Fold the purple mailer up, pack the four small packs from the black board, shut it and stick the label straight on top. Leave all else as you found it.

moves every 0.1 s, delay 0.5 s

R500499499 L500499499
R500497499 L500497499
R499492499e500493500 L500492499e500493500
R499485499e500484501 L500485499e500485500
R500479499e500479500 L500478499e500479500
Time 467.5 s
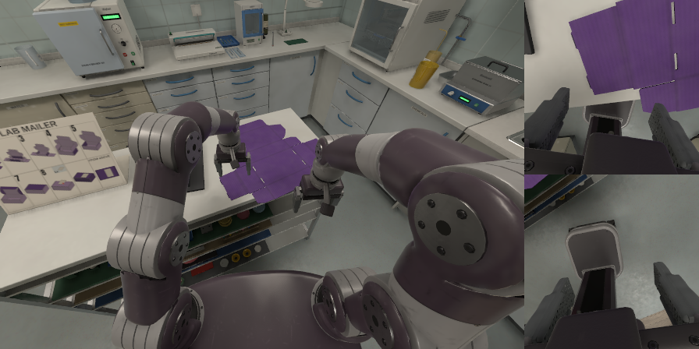C551 R535631322500600499600500507094e542535265 L472646368500600499600500507094e459555309

R500474499e500478498 L499473499e500477499
R500474499e500478498 L499474499e500478499
R500478498e500479500 L500478499e500479500
R500478498e500479500 L500478499e500479500
R499478499e500479501 L500478499e500479500
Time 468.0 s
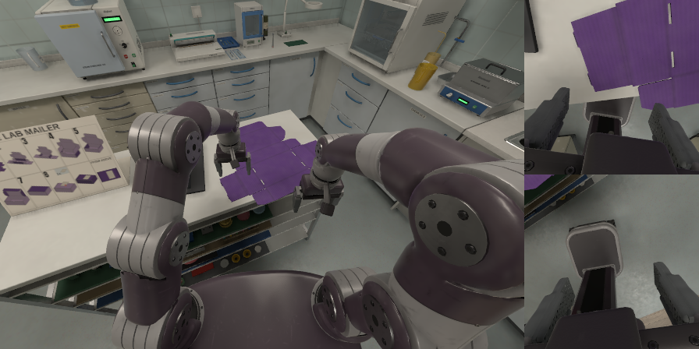C551 R535630322500600499600500507094e542535265 L473646368500600499600500507094e459555309

R499479499e500479500 L500478499e500479500
R500479499e500479500 L500479498e500479500
R500478499e500479500 L500479498e500479500
R500478499e500479500 L500478499e500479500
R499481499e500479502 L499480499e500480501
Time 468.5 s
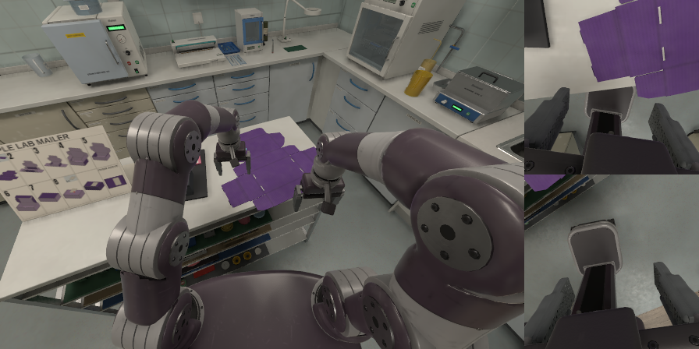C551 R535629322500600499600500507094e542536264 L472645368500600499600500507094e459556308

R499487499e499481504 L499487499e500484502
Re500490503 L500494499e500492502
R500498499 L500498499
hold
R500498498
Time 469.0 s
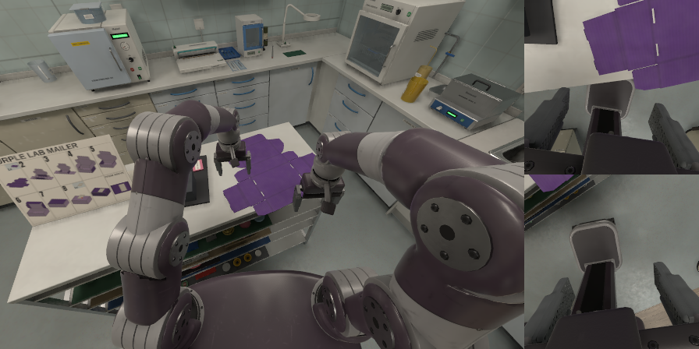C551 R535629322500600499600500507094e542536264 L473645368500600499600500507094e459555308

hold
hold
B502495504
B506487510
B511478517
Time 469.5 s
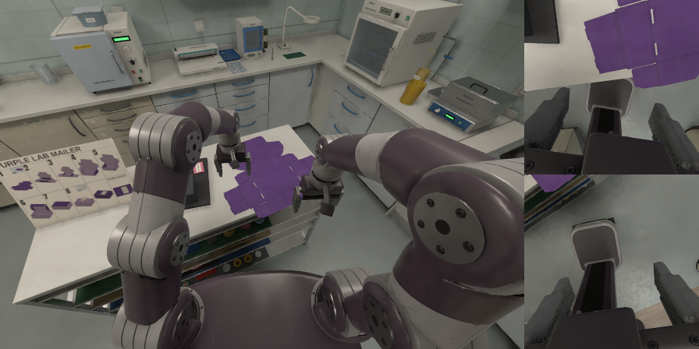C551 R535631322500600499600500507094e542535265 L472646368500600499600500507094e459555309

B515469524
B518461530
B522455536
B526449540
B528445544
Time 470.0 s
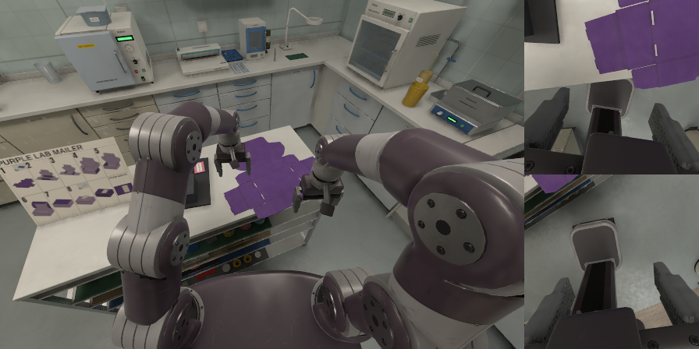C551 R536631323501600499600499507094e544535266 L473646368500600499600500507094e461555310

B529442546
B530440548
B531439549
B530440548
B529443545
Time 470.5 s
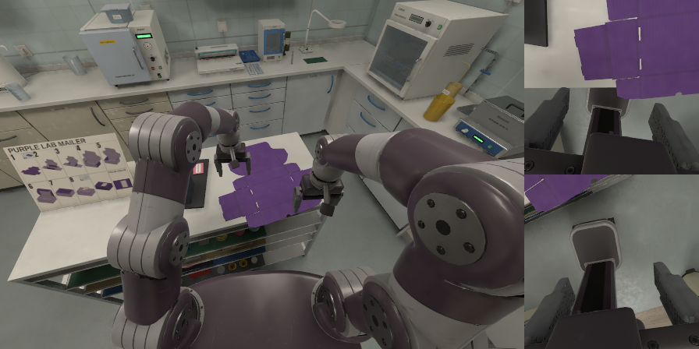C551 R535631322500600499600500507094e542535266 L473646368500600499600500507094e460555309

B527446542
B524452538
B520458533
B517465528
B513473521
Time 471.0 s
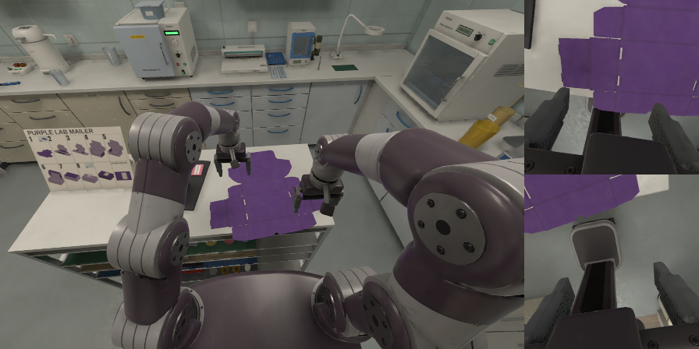C551 R535631322500600499600500507094e541535265 L472646368500600499600500507094e458555309

B509482514
B504491507
hold
hold
hold
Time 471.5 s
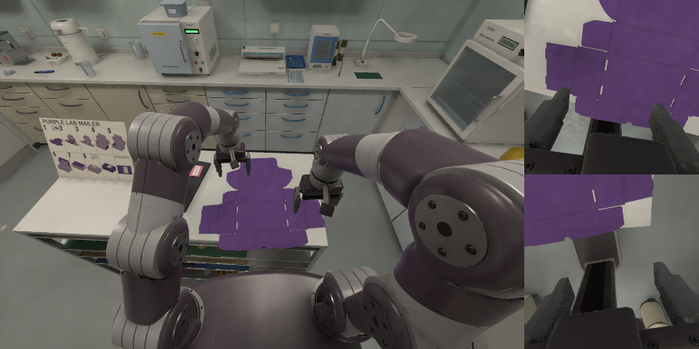C551 R535631322500600499600500507094e541535264 L472646367500600499600500507094e458555308

hold
hold
hold
hold
hold
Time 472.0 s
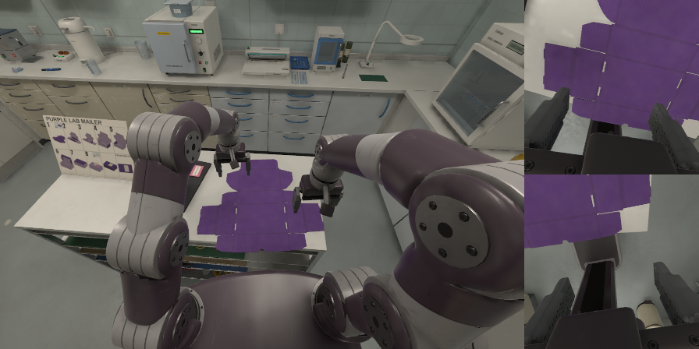C551 R535631322500600499600500507094e543535265 L473646368500600499600500507094e460555309

R500513515500501500460 L483512496500501500460
R502527532500501499460e495503550 L466525494500502501460e493503503
R503533540500501499460 L459531494500502501460
R503533540501501499460 L460531495501501501460
R503533538502501499460 L462532495501501501460
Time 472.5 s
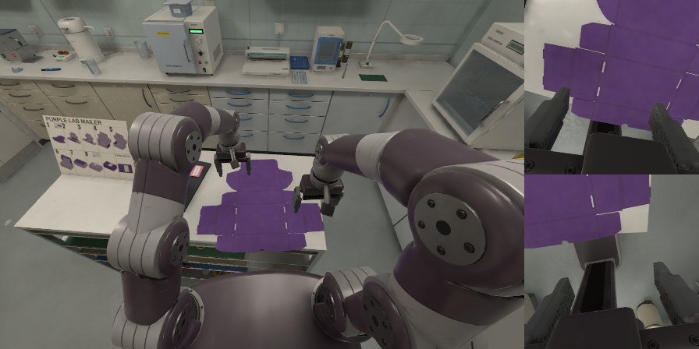C551 R535631322500600499600500507094e542535265 L472646368500600499600500507094e459555309

R504532537502501499485 L465533496501502502486
R504531537 L471537502
R504532538502501500500 L477540510
R504534538 L484543516
R504536536502501499500 L490540518
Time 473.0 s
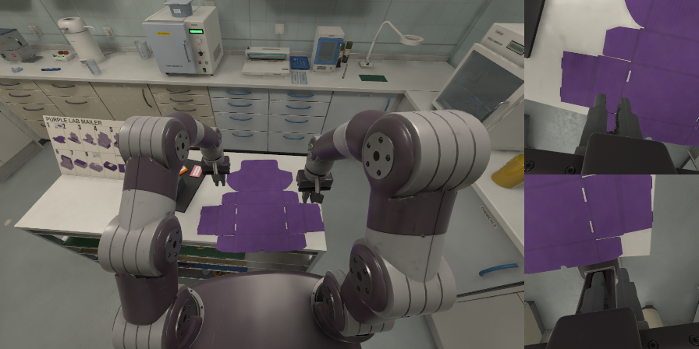C551 R537646339501600498600499505001e540540287 L455661365499600499600501505001e453558311

R505538532 L496525511
R506540528 L499507503
R507541524
R507540521
R504526513
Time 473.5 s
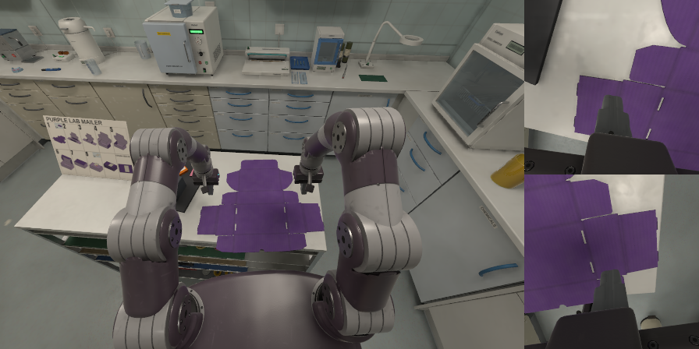C551 R539667362502600499600498503000e540557315 L442685371498600499600502503000e445576324

hold
hold
hold
hold
R501500499500501500500
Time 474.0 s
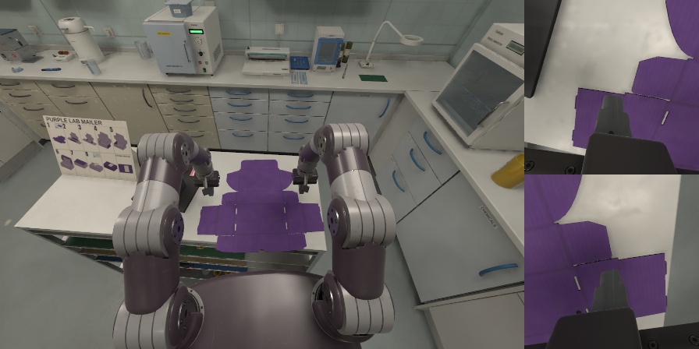C551 R541687374502600499600498503000e541576329 L442687372497600500600503503000e445577324

hold
hold
hold
L500498498
hold
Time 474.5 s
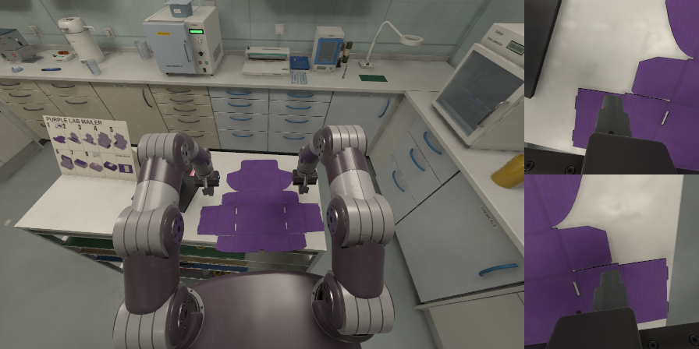C551 R542687374503600500600497502000e541576330 L442687372498600500600502503000e445577325

hold
R509518505 L504510502500501500500
R516536510 L507521505
R513539508 L508526506
R505532503 L508525505
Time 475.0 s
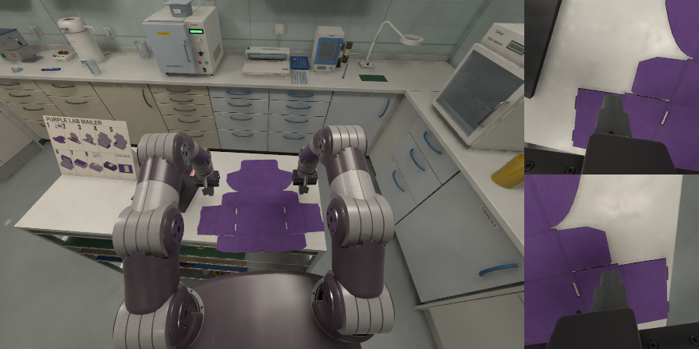C551 R542687374503600500600497502000e541576329 L442687372498600500600502503000e445577324

R501522499 L504525502
R499515497 L501525499
R499507498 L499521498
L500515499
L500508500
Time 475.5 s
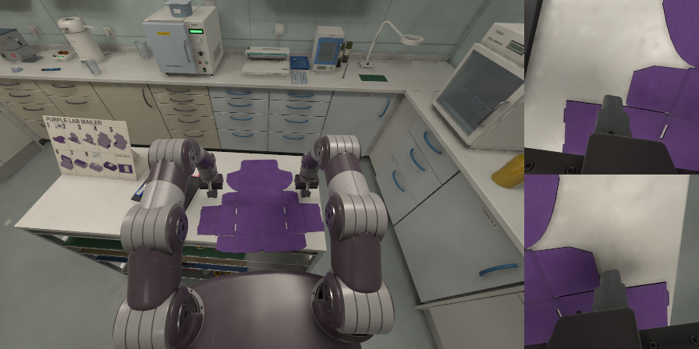C551 R546702377502600499600498502000e544589334 L445697374497600499600503502000e446586328

hold
hold
R494502497 L505503498
R489500495 L510500497
R489499495 L510500497
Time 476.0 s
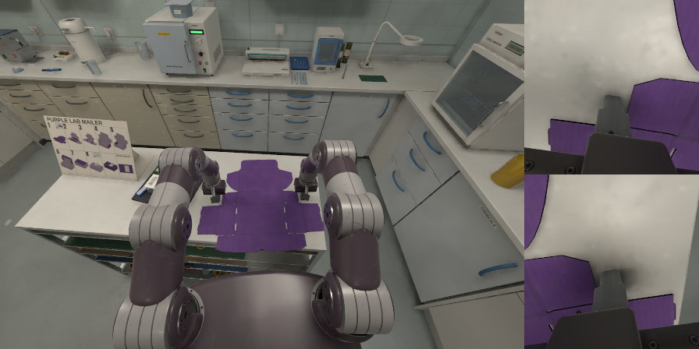C551 R546705379502600501600497502000e544592337 L445706375497600500600503502000e447594332

R493499497 L507499497
R496497498 L504498497
R496495498 L504495498
R496492498 L504492499
R496490499 L505490499
R495489499 L506489498
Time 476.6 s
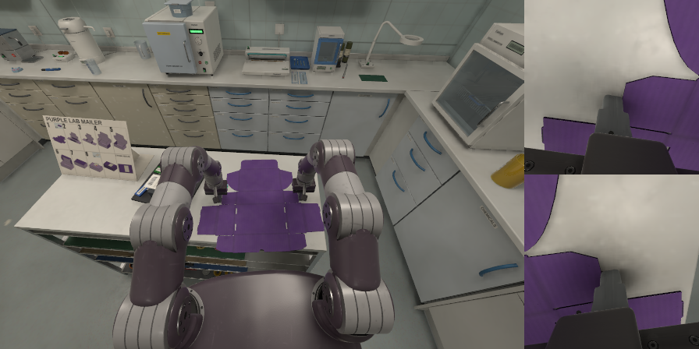C551 R544705377503600500600497502000e542591335 L447705374497600500600503502000e449592330

R494488499 L506488499
R492487499 L507487499
R490487499 L509486499
R489487499 L511487499
R490489499 L509489499
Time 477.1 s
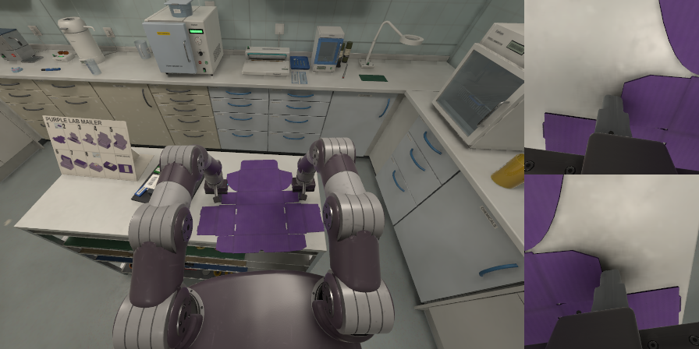C551 R543702377504600500600496502000e542588334 L448702373496600500600504502000e449589329

R503497499 L496496499
R517506499 L483506498
R516515500 L484515499
R507522499 L493522498
R500521499 L499520499
